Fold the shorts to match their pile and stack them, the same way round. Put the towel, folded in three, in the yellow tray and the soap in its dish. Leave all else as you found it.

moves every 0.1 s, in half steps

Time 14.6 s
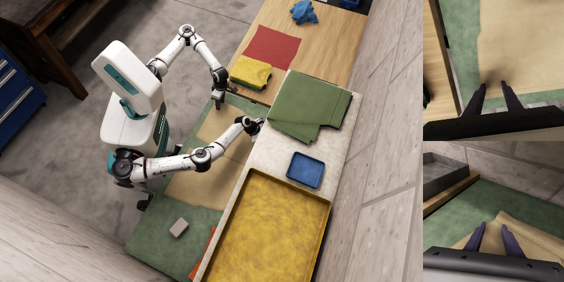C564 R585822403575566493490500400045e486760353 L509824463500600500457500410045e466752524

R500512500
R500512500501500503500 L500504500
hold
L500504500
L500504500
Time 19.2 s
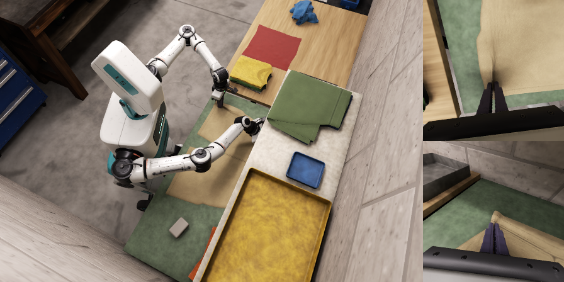C564 R585822403575566493491500400004e486760353 L510825463501600499456500410007e466752524

hold
hold
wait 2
R501504498500500500495
hold
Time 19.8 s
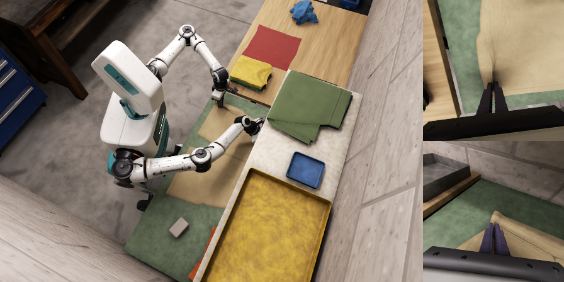C564 R585822403575566493491501400006e487760353 L510825463501600499457500410007e466752524

hold
hold
hold
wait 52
R501488498 L498480499
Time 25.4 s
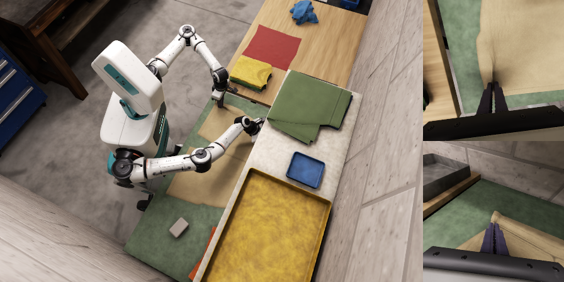C564 R585822403575566493491501400003e487760353 L510824463501600499457500410007e466752524

R502474496 L497458497
R500464494 L497446492
R497464492500502500500 L496448490499500502500
R496466490 L494448487
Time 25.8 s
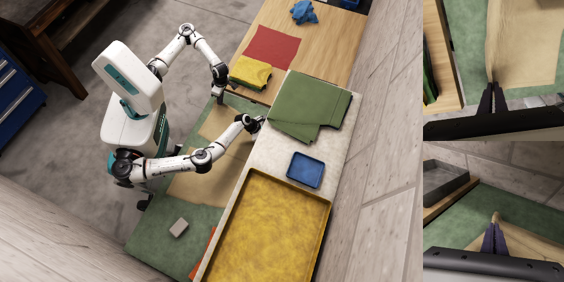C564 R584815402575566493490501400003e487756350 L509813461500600499457499410007e467749524

R496466488 L492450484499500502500
R495466485500502500500 L489450478497500501500
R492468482500504500500 L488452476
R490470481 L486454471497500501500
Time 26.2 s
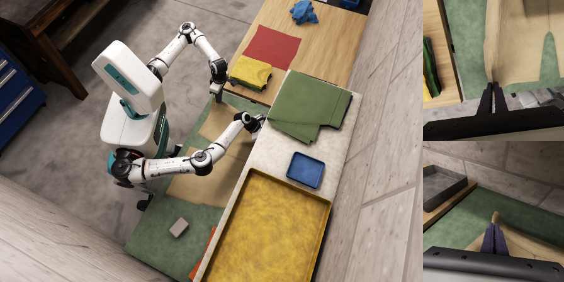C564 R583808399575566492489501401003e488751346 L506802456500600498457498410007e469746522

R492470477498504499500 L485456468497500503500e515476484
R490470477500504500500 L482456465e516472483
R487472473500504500500 L481458462497500503500
R486474471500504500500 L481460458
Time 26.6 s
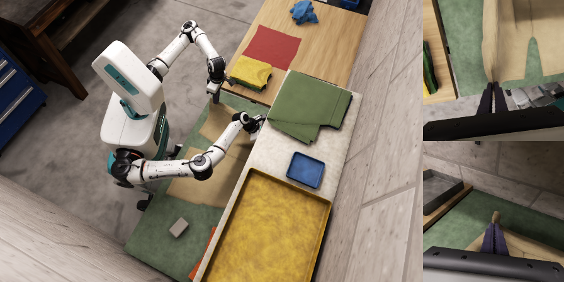C564 R580801393575566490486500401003e487746340 L503793448498600495457495410007e472741518

R486474471500506500500 L479462455497500503500
R487476469500506500500 L478464454495500502500
R485478468498506499500 L476466452495500502500
R484480465 L475468449495500502500
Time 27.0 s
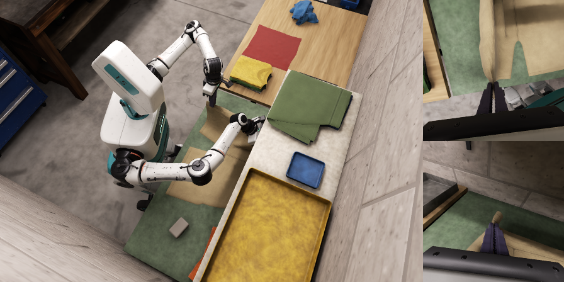C564 R577796386574565487482500402003e487742334 L498785437497600492457492410007e477736513

R483480463500506500500 L474470446494500504500
R483482463499506502500 L473474444494500504500e520474467
R483484461499506502500 L474476442495500502500e519472464
R482486460500508500500 L472480441495500502500e520476463
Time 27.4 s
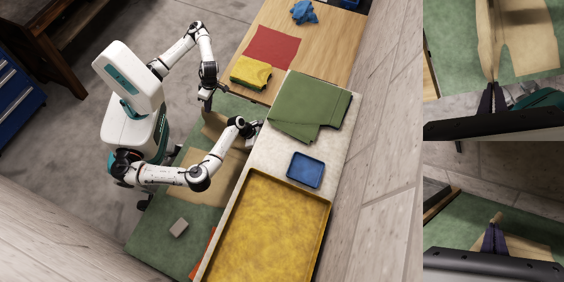C564 R573792378573566484478500402003e485739326 L492779425495599489457488411007e482730505

R480488459500508500500 L471482439494500504500e520480463
R481490458500506500500 L470484440494500504500e518480460
R482492460500506500500 L473488444495500502500
R488496476 L482494465
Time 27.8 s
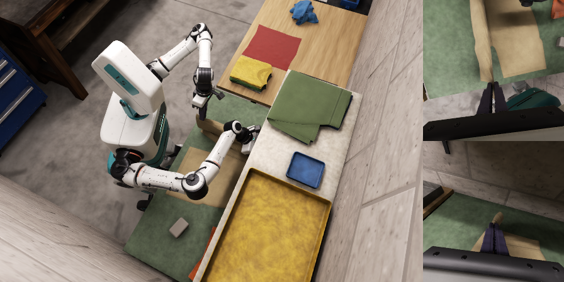C564 R569790369573566480474500404003e483736318 L486776412493599486457484411007e486726496

L494498487497500501500
hold
L501500503
hold
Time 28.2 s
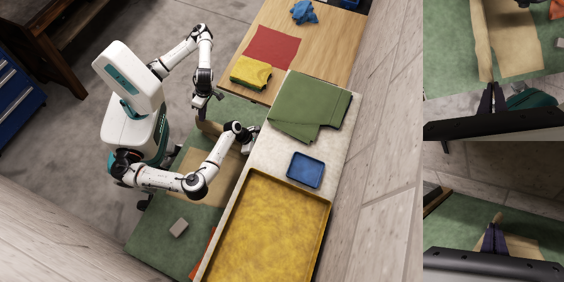C564 R569790369573566480473500404003e482736318 L486776412493599485457483411007e486726495

hold
hold
hold
hold
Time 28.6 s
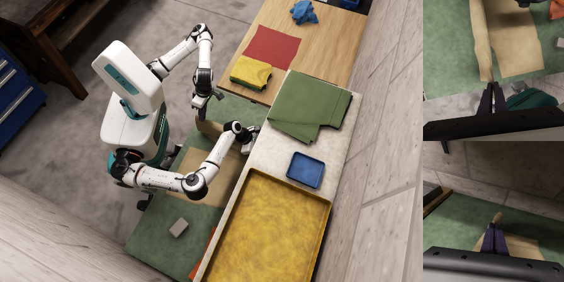C564 R569790369573566480474500404003e482736318 L486776412493599485457483411007e486726495

hold
hold
hold
hold
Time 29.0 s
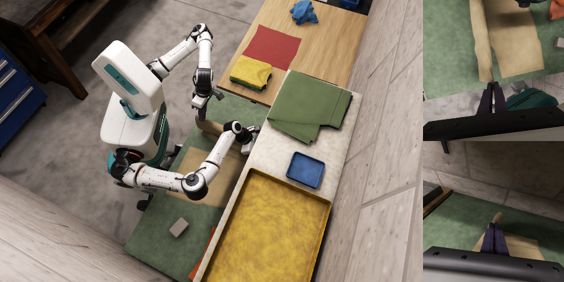C564 R569790369573566480474500404003e482736318 L486776412493599485457483411007e486726495

hold
hold
hold
hold
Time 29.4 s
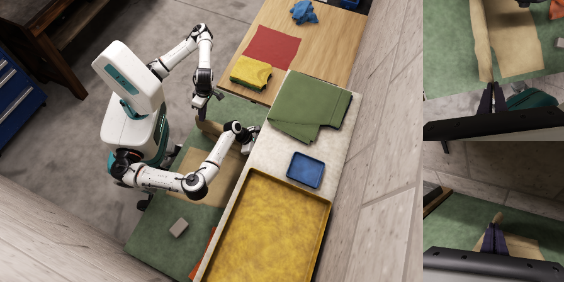C564 R569790369573566480474500404003e482736318 L486776412493599485457483411007e486726495

hold
hold
R490496481498504499500 L487498473497500501500
R483492463499508497500 L475494445495502502500
R480494453501508498500 L469496433494502504500
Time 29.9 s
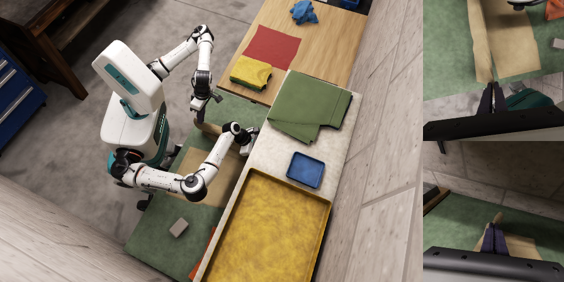C564 R567789365573565478471500404003e481736315 L483775406492598483457481412007e488725491

R479498455500506500500 L470500436494500504500e512484453
R481502458498506499500 L469504438492500503500
R481504458498508499500 L469506438493500501500
R481506458500508500500 L471508439495500502500
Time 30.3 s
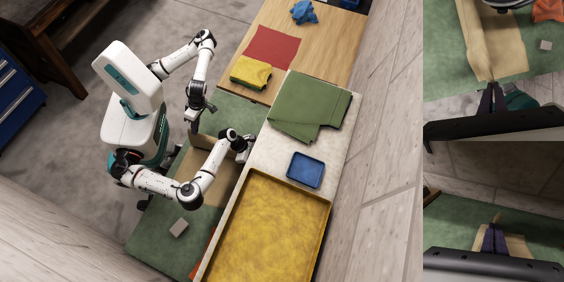C564 R562789356572564474467500406003e478735308 L477776392490597479457477413007e491722480

R480508459500508500500 L471512439494500504500
R482510460500506500500 L472516441494500504500
R483510461500506500500 L473518444495500502500e505494455
R483512461500506500500 L473520444493500501500
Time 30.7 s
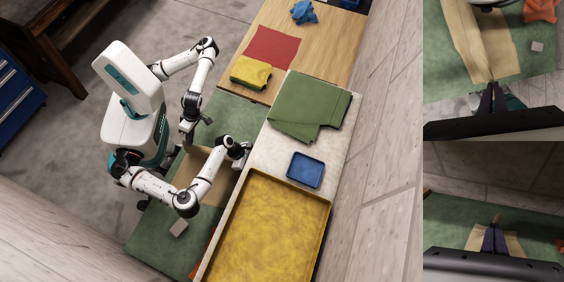C564 R558791347571564471462500407003e475736301 L471780379488596476458473413007e493721469

R483516463500506500500 L472524446493500501500
R484518465499506502500 L475528449494500504500
R484520465498506499500 L477530450
R485522468498506499500 L476530452495500502500
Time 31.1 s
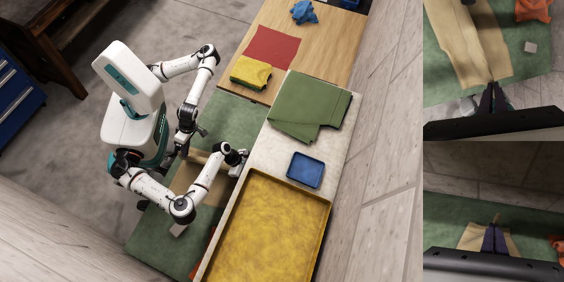C564 R554795339570564468459500409003e472737296 L465786367486595472458469414007e495723458

R484522470500506500500 L478534454495500502500
R488522471500506500500 L480536459495500502500
R488524471 L481538462495500502500
R489526474500504500500 L482540465e500512468
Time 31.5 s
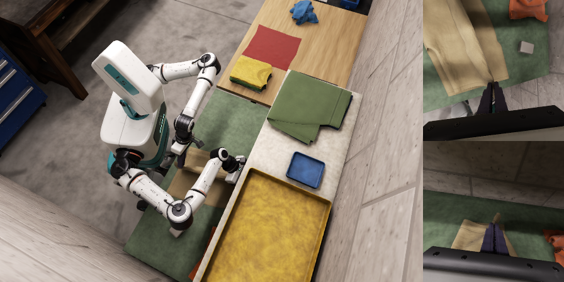C564 R551800333569564466455500410003e470740292 L461794358485594469459466415007e496726449

R489528478500504500500 L483542467497500501500e499512465
R490530481500504500500 L486544471497500503500e501516470
R494526483 L488542476e502518475
R497518490500502500500 L493526486497500501500
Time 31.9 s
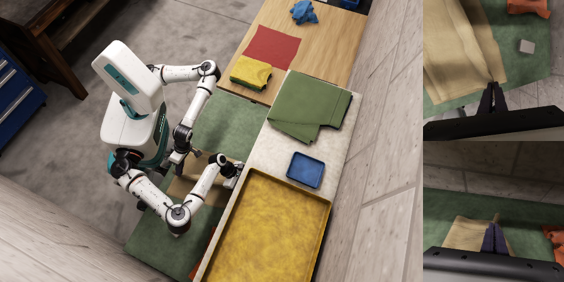C564 R549807328568564464453500412003e468743289 L458803351484593468460464416007e496729442

hold
hold
hold
R501498498 L498500499
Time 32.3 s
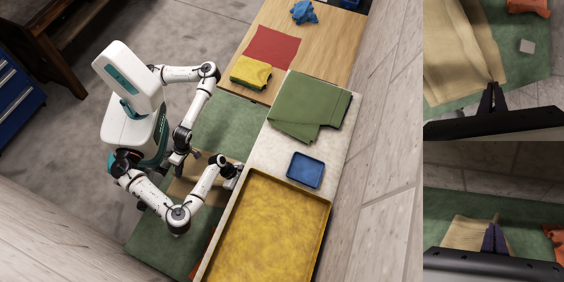C564 R549808328567564464453500412003e468743289 L457804351484593467460463416007e496730442

hold
hold
hold
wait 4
R499508497501498498500 L497512497503500497500
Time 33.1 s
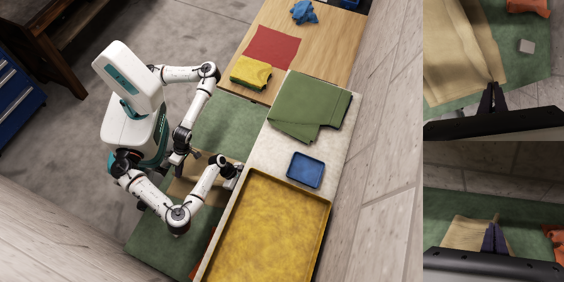C564 R549807328568564464453500412003e468743289 L457804351484593467460464416007e496730442

R498516495503496497500 L493524491508500497500
R495518491505496498500 L490528487510500496500
R495518491503496497500 L489528489510500496500
R496518494503496497500 L491526490509500495500
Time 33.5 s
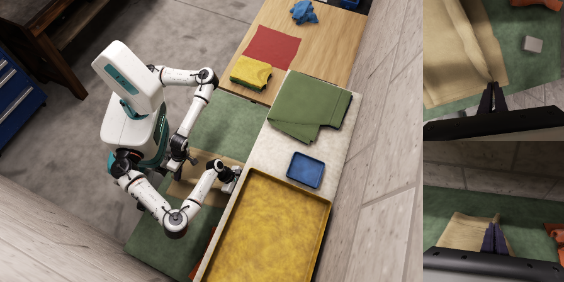C564 R548811326570564468456503410003e465745286 L455811348488596474458472414007e493730434

R496518494505496498500 L492524493508500497500
R497516492505496498500 L495514496
R497516492503496497500
hold
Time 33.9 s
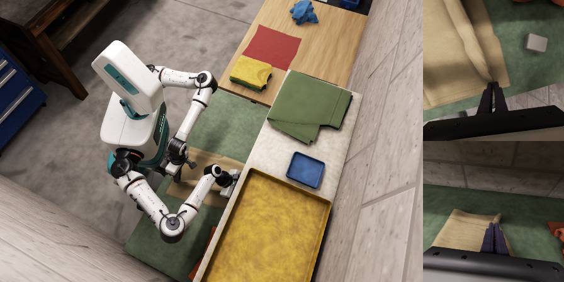C564 R547815325572564473459507409003e462748282 L455813347489597477458474413007e492730430

R500504500
hold
hold
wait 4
R501500498500498500540 L498500499500500500540
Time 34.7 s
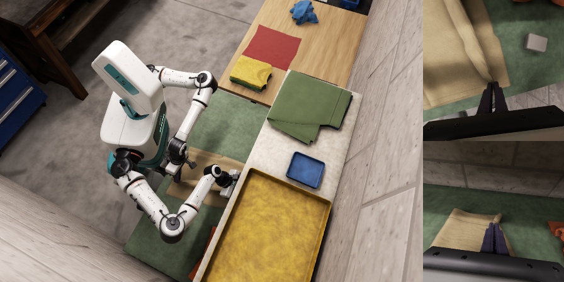C564 R547815325572564473460507409003e462748282 L455813347489597477458474413007e492731430

R501500498500498500540 L498500499500500500540
R500500500501500498540 L500500500500502500540
R502500501501502498540 L500500500500502500540
R500500500500502500540 L500500500502500501540
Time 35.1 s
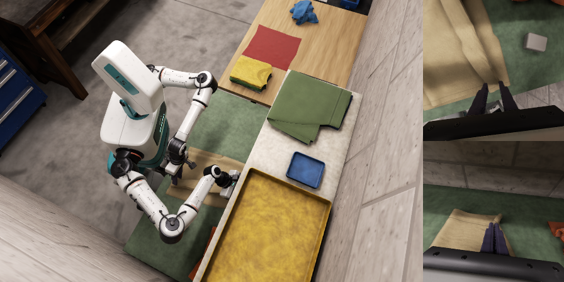C564 R547815325572563473460507409003e462748282 L455813347489597477458474413043e492731430

R500500500500500500540 L500500500500500500528
R500500500500500500540 L500500500500500500500
R500500500500500500540
R500500500500500500540
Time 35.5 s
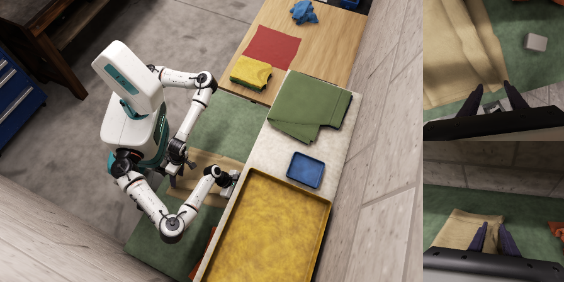C564 R547815325572563473460507409043e462748282 L455813347489597477458475413060e492731430

R500500500500500500525
hold
hold
hold
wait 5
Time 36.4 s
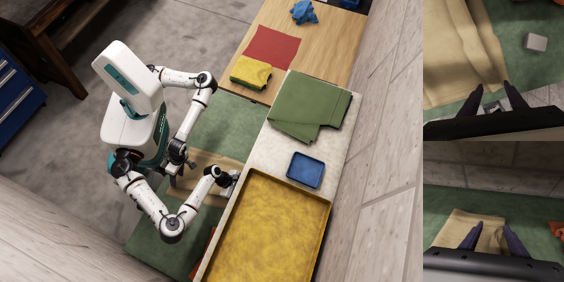C564 R547815325572563473460507409060e462748282 L455813347489597477458475413060e492731430

R498496499
R492482499502498501500
R489472500503498499500
R493480501
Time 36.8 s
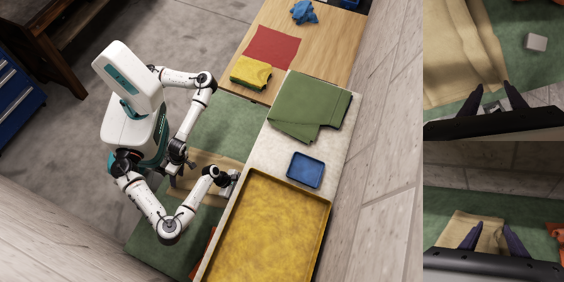C564 R546811325573563475461508408060e460747280 L455813347489597477458475413060e492731430

hold
hold
hold
hold
R491494505499500502540 L518482529502490501500
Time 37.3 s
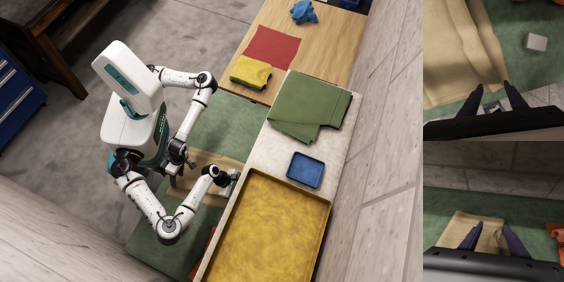C564 R545811325573564474461508408060e460746280 L455813348489597477458475413060e492731430

R483486510498500504540 L536466560504482500500
R481480516498498504540 L544458572505480498500
R481482516498500504540 L542460571505480498500
R480482513498500504540 L543460569507478499500
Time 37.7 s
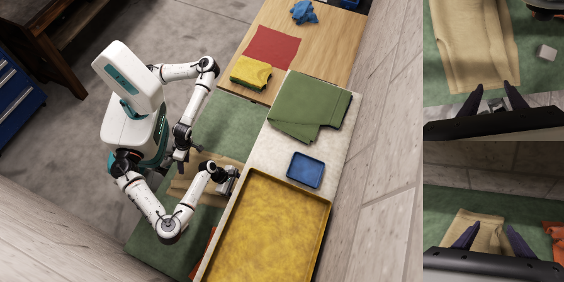C564 R541807328571565474461506408088e460744281 L464804363494598479473478406060e494724445

R481484514498500504533 L543460569507478499500e497470572
R480482511498500504500 L541460569504480500500e491472574
R481482516498500506500 L542462571506480500500
R484486530498498510500 L540474572506476500500
